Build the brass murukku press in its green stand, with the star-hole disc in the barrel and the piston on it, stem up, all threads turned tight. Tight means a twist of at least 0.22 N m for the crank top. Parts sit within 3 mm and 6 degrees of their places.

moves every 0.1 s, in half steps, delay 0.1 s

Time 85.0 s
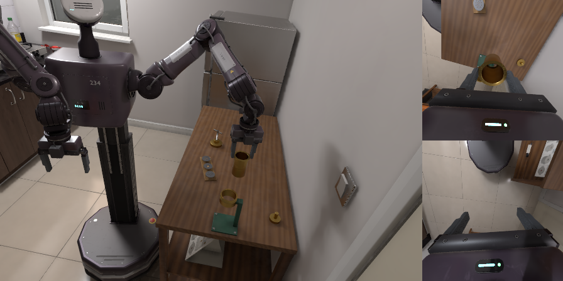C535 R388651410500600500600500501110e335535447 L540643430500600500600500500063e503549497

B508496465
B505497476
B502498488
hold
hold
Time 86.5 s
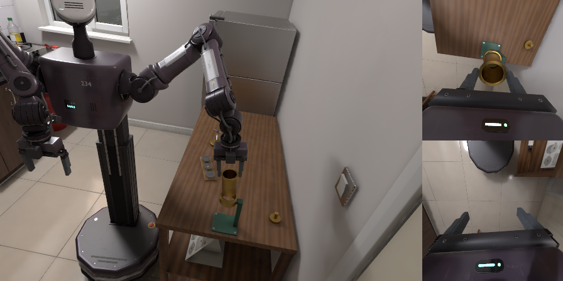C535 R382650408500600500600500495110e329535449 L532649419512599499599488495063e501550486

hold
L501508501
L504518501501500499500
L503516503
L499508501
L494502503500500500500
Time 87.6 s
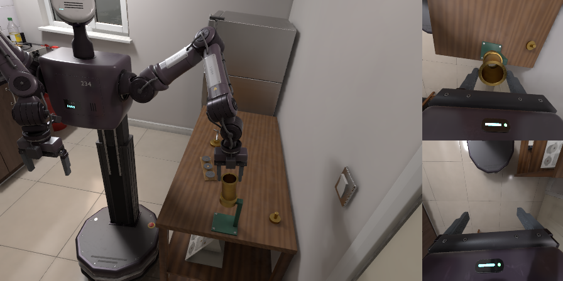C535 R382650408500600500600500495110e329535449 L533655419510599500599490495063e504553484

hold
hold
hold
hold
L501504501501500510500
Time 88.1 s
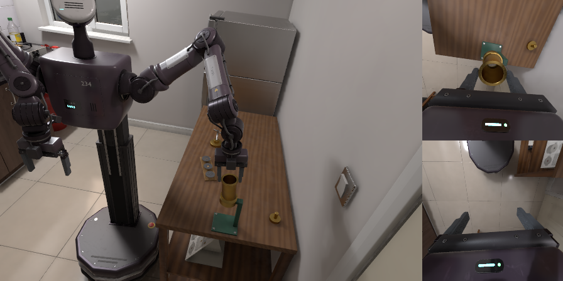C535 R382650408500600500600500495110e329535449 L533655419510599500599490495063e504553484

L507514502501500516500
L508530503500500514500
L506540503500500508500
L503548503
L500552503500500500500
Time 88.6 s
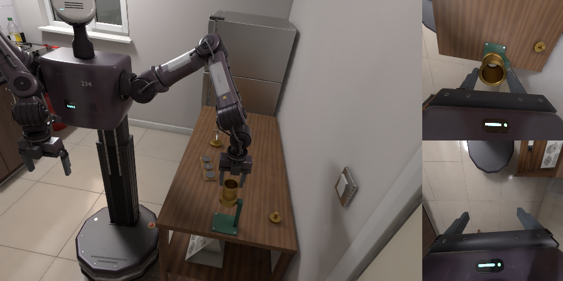C535 R382650408500600500600500495110e329535449 L536663419500600501600500494063e508559481

L497546503
L497534503500500500516
L497516503
hold
hold
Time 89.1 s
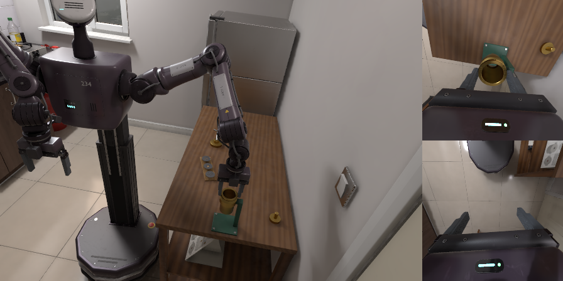C535 R382650408500600500600500495110e329535449 L536673419500600501600500494073e511564479

hold
hold
hold
hold
hold
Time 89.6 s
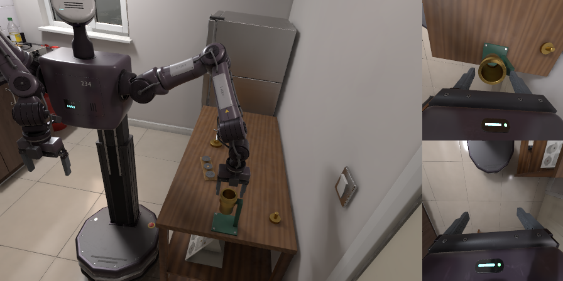C535 R382650408500600500600500495110e329535449 L536673419500600501600500494080e511564479

L497484503e494490497
L496468507499500499487
L494454525499498499500
L488450551497494500500
L483468577497494500500
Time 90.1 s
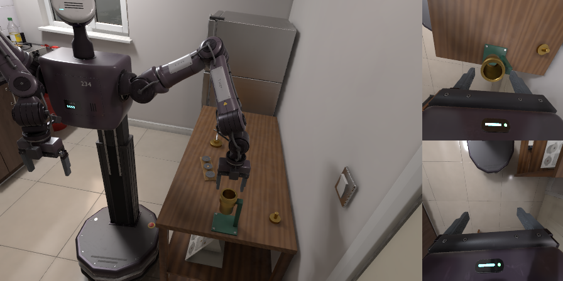C535 R382651408500600500600500495110e329535449 L534664426500600499600500497070e507557485

L478494596500494500500
L478516601501494501500
L480528597501494501500e475484546
L481538593500494500500e478488538
L480544592500494500500
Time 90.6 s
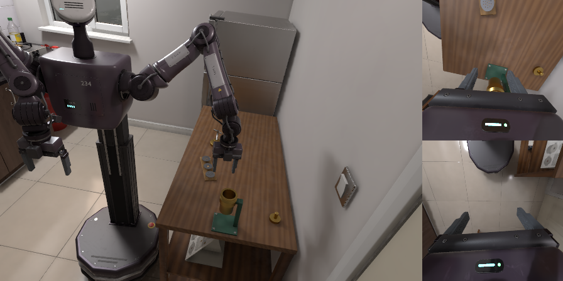C535 R382650408500600500600500495110e330535449 L529671452500600500600500503067e499552501

L480548592500494500500
L480548592500494500500
L480548592500494500500
L480548592501494499500
L480548589501494499500
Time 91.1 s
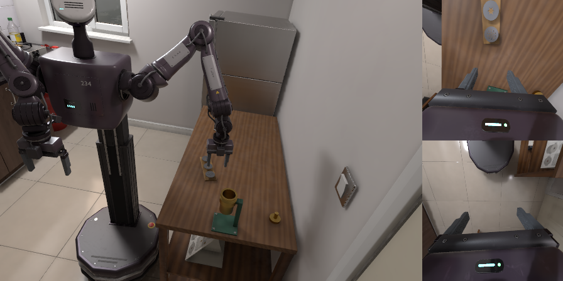C535 R382650408500600500600500495110e330535449 L524685477500600500600500509067e496552509

L480548589500494500500
L481548590500494500500
L481546587500494500500e514510489
L482542579500496500500e525506465
L486534566501496499500e529510458
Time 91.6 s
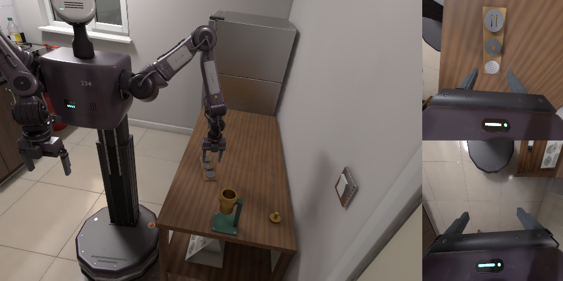C535 R382650409500600500600500495110e330535448 L520698500500600500599500514067e499555509

L489524549e525512465
L491516534500498500500e516512482
L495506518
L498500507
hold
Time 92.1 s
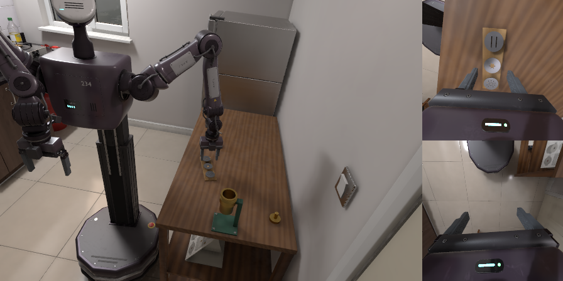C535 R382650408500600500600500495110e330535449 L519701506500600500599500515067e503557504

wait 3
L499500501
hold
L499500501
hold
hold
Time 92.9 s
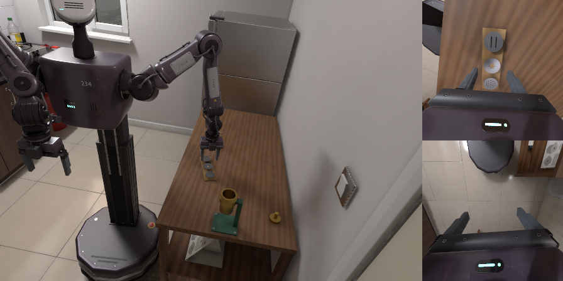C535 R382650408500600500600500495110e330535449 L519702506500600500599500515067e503558504

L497522500
L496546501
L497552503
L499542501
L499524501
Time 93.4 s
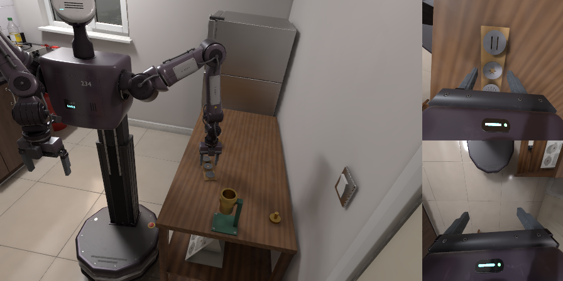C535 R382650408500600500600500495110e330536449 L519713505500600500599500515067e509567503

hold
hold
L497496503500500500460
L499498501500500500460
L499500501499500499460
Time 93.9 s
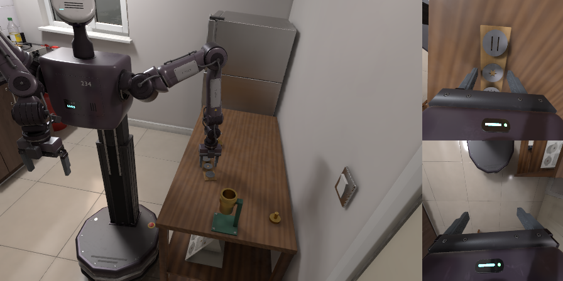C535 R382650408500600500600500495110e329535449 L519713505500600500599500515066e509568503

hold
L499498501500500500460
L499498501500500500460
L499498501500500500490
L499498501500500500490
L499498501500500500490
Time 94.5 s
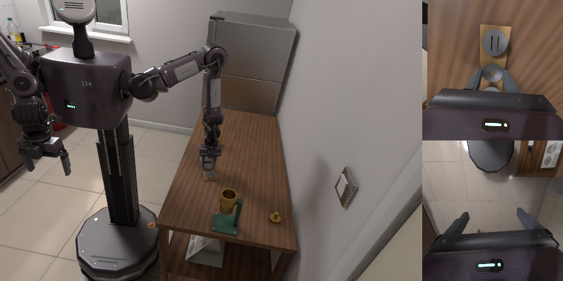C535 R382650408500600500600500495110e330535449 L519713505500600500599500515046e509568503

hold
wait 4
L497484503
L499468501
L502444487
L503426466
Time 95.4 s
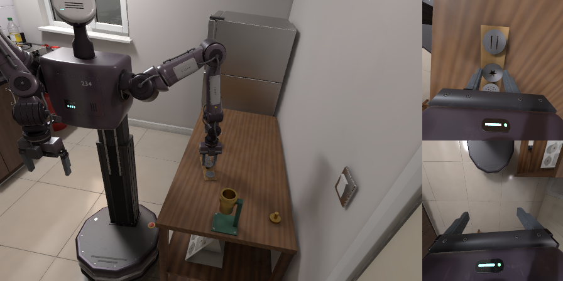C535 R382650408500600500600500495110e330535449 L519706504500600500599500515046e506561503

L510426441
L514434420
L519440413
L519440413499500501500
L517440414
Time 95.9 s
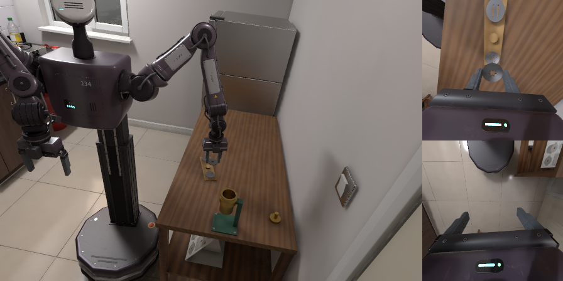C535 R382651408500600500600500495110e330536449 L524686480500600500599500515046e496548501

L516440413
L516440413
L517438411
L517440411e504500496
L517442411e520520512
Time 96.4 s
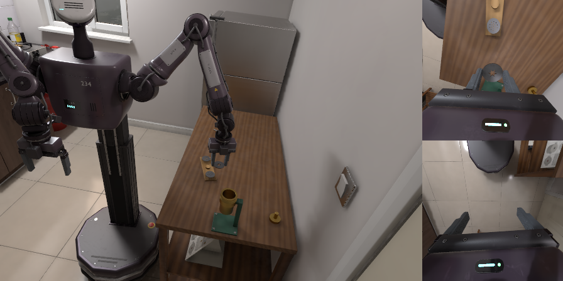C535 R382650408500600500600500495110e330535449 L528671458500600500599500515046e493545498

L517444411e534538512
L517450408e540538489
L519464404
L520478400
L516492407
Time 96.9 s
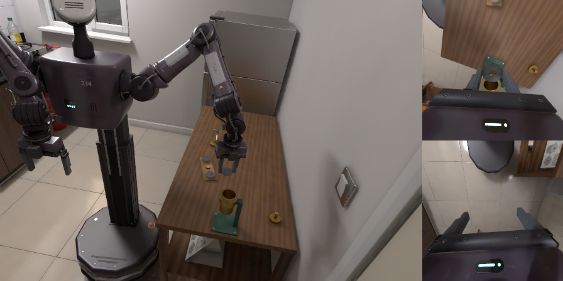C535 R382650409500600500600500495110e330535449 L534660431500600500599500515046e503553491

L513502424
L508514453
L503520483
L500512497
L499502501
